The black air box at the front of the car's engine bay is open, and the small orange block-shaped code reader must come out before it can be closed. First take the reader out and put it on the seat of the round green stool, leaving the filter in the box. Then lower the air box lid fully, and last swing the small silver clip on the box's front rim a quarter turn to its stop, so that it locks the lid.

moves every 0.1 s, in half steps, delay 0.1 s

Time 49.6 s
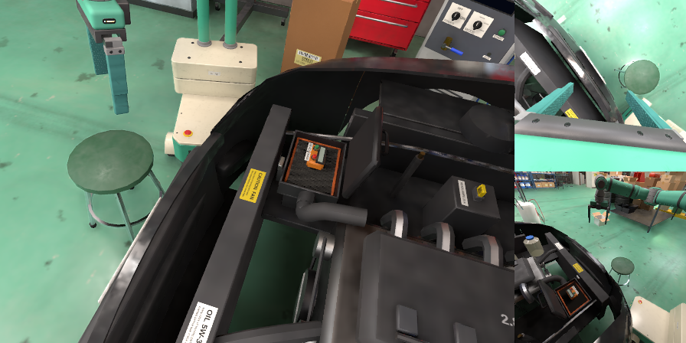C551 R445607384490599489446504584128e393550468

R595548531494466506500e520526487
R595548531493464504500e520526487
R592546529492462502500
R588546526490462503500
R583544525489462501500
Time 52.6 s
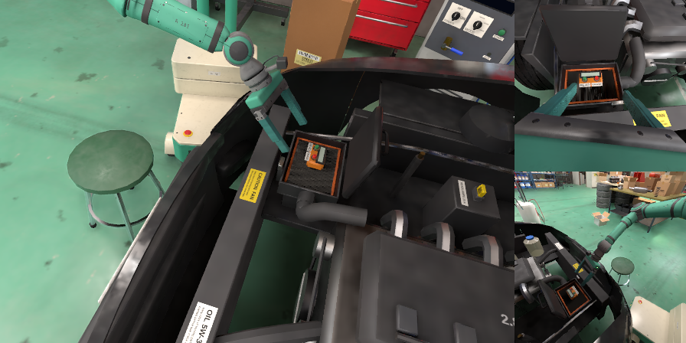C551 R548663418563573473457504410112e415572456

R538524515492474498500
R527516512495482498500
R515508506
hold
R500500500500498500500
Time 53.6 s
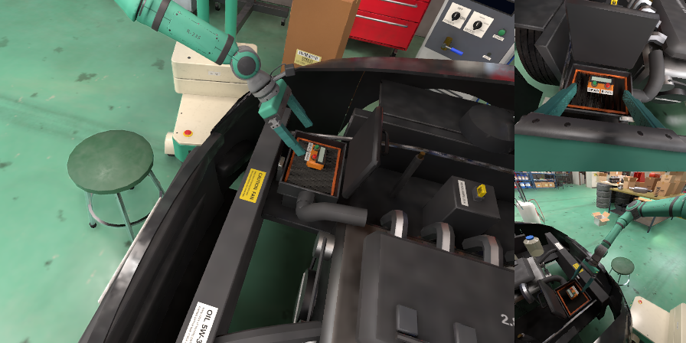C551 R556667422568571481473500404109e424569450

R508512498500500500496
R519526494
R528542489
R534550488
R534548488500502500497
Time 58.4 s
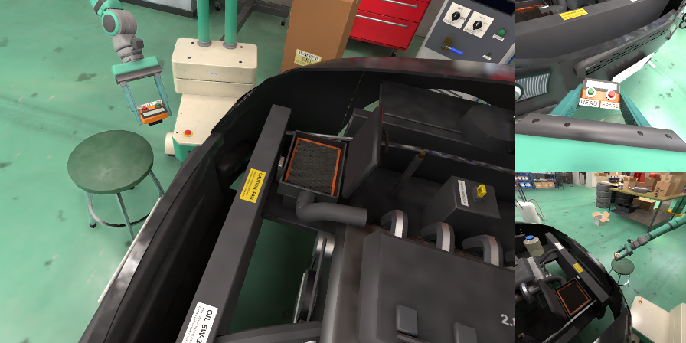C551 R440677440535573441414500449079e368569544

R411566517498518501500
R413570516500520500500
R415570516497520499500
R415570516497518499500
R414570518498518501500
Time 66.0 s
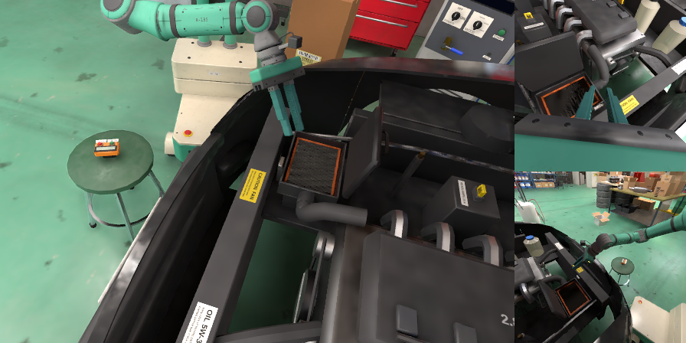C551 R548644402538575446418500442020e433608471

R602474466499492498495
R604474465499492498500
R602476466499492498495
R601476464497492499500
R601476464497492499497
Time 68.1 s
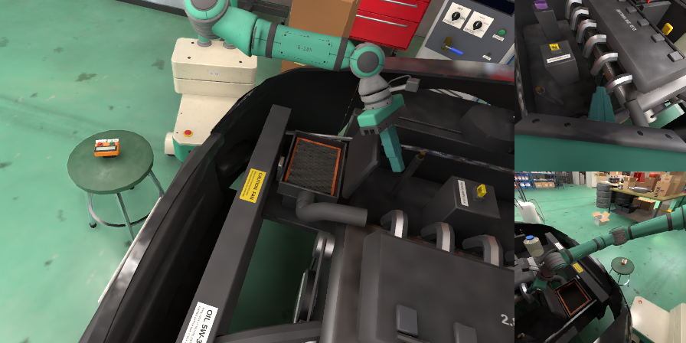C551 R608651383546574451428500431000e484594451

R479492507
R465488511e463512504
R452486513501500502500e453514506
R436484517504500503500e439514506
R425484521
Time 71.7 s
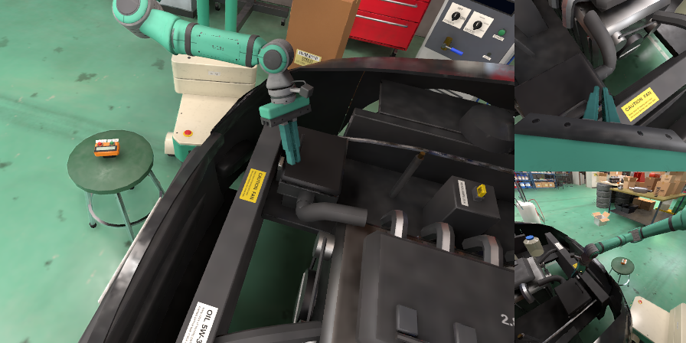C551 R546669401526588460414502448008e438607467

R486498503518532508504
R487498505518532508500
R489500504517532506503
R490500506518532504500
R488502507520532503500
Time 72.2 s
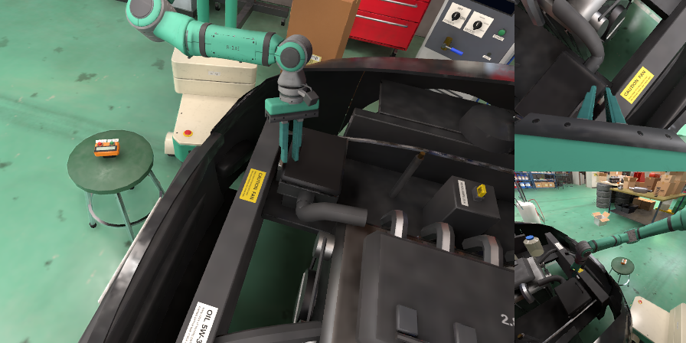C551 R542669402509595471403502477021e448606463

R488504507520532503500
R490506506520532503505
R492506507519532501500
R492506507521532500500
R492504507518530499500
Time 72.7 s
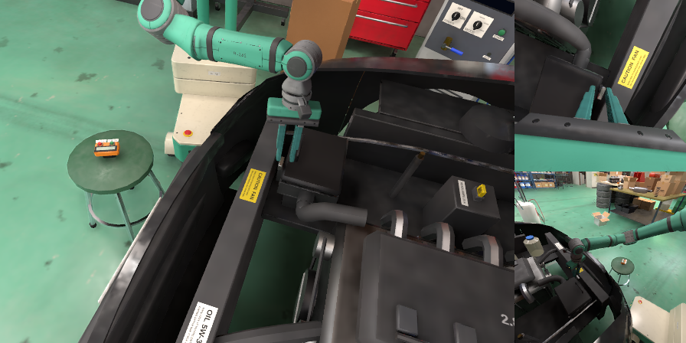C551 R539670404501599487400502507026e455606461

R493504504516526500500
R495504503512518500500
R498502501506512499503
R498500501
hold
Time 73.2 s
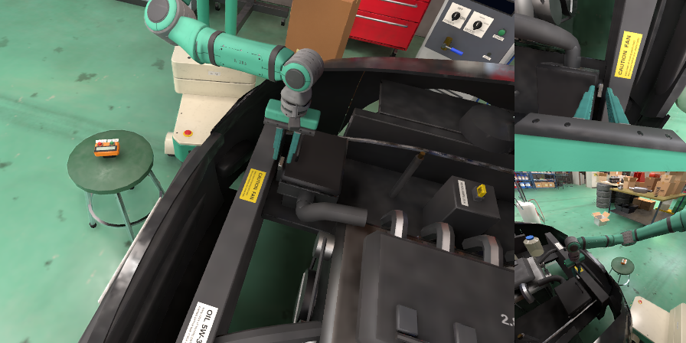C551 R538671405500600500404500528029e459606460

hold
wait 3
R500508500
R500516500500500500496
R500526500
R500532500500500500497
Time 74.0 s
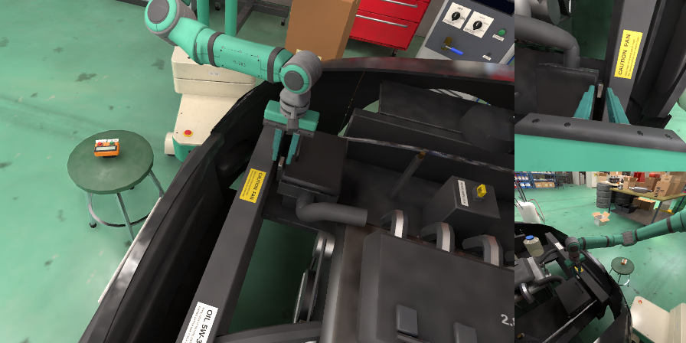C551 R538673405500600500404500528025e459607461

R500530500
R500522500
R500512500
hold
hold
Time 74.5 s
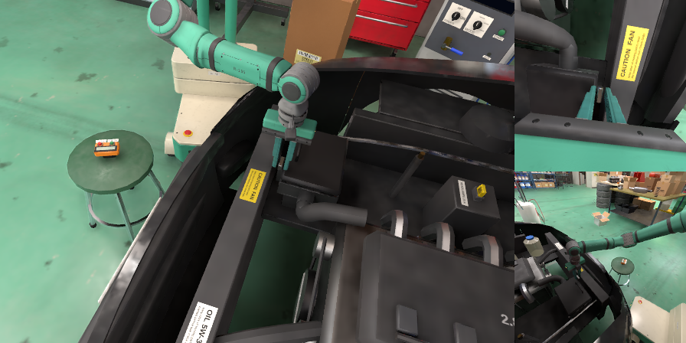C551 R538679405500600500404500528022e460609462

R500498500500500500478
hold
hold
hold
R499500498500504500500
R499500498500520500500
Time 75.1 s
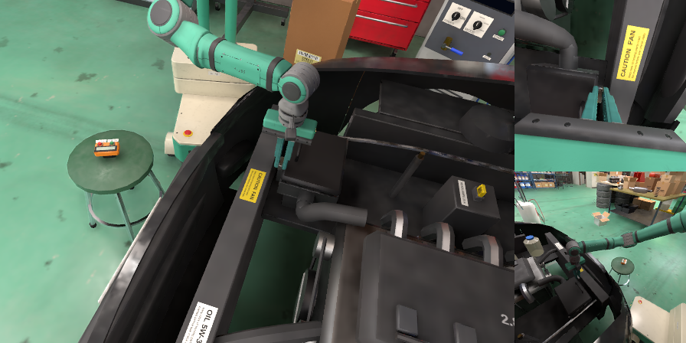C551 R538679405500600500404500528012e460609462

R499500498500540500500
R499500498500566500500
R499500498500590500500
R499500498500604500500
R499500498500606500500
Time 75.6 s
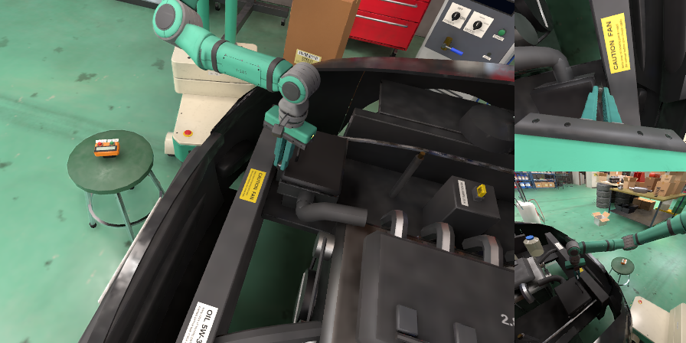C551 R538679405500600500433500574012e464614467

R499500498500604500500
R500500500500600500500
R498500501500586500500
R498500501500568500500
R498500501500546500500
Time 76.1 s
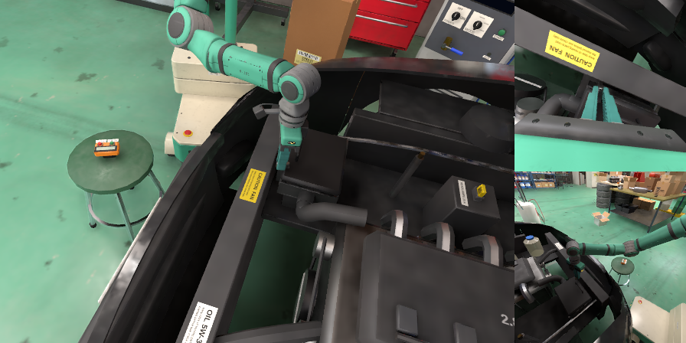C551 R538679405500600500514500599012e470619473

R498500501500526500500
R498500501500512500500
hold
hold
R498500501500508500514
hold
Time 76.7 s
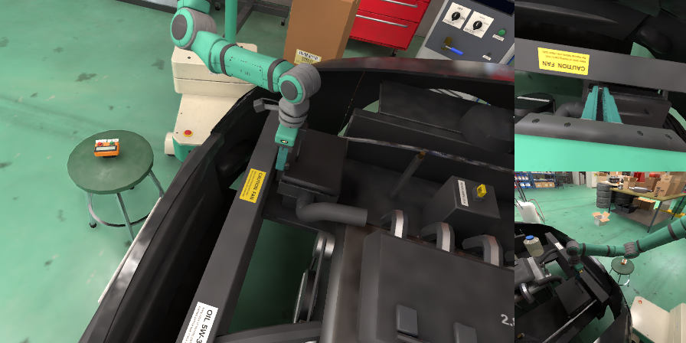C551 R538679405500600500528500596012e471620473

hold
hold
R502498499
R502488499
R500472500499500498510
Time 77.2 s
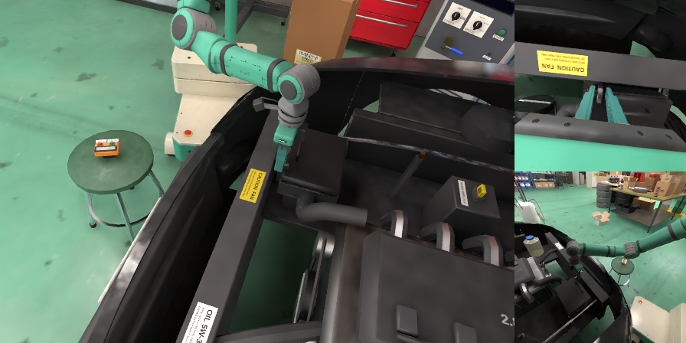C551 R538679405500600500532500595026e471620473

R497450504494500497500e484500500
R496434509487500493522
R493428513478500489500
R492432518473500488517
R492436518470500487500
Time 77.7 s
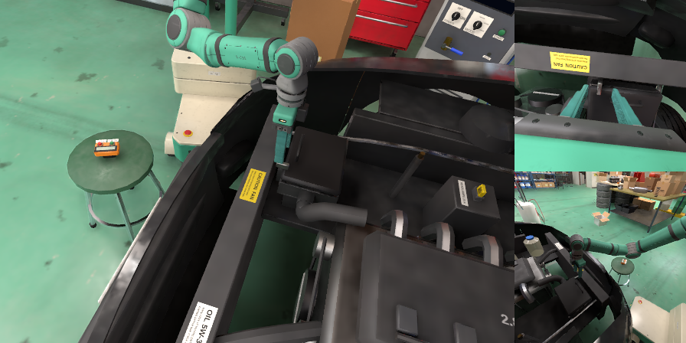C551 R537663407506599488532510594071e464625480

R493444516473500488506
R495460512481500490500
R497476506488500495500
R499488503
hold
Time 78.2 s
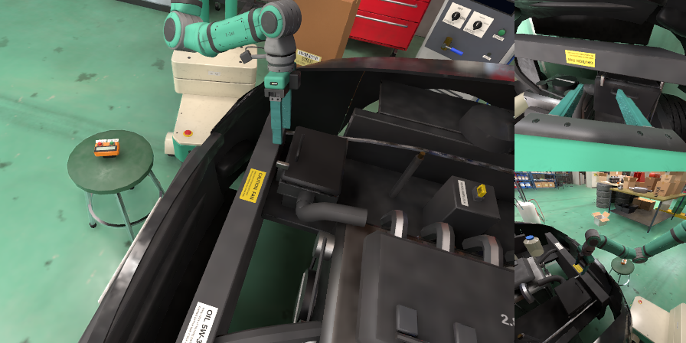C551 R535652410515594469534524591080e461630489

hold
hold
hold
hold
hold
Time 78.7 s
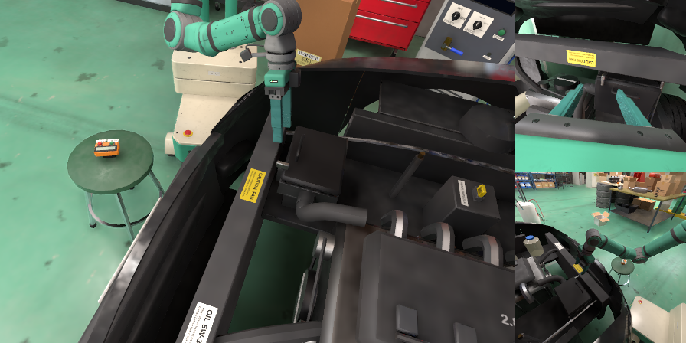C551 R535652410514594469534524591080e461630489

hold
hold
hold
hold
hold
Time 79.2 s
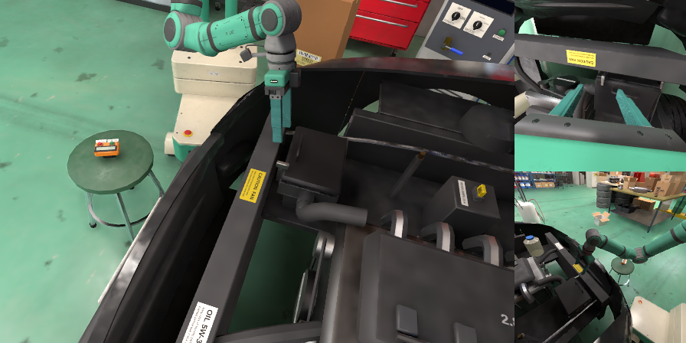C551 R535652410514594469534524591080e462630489

done
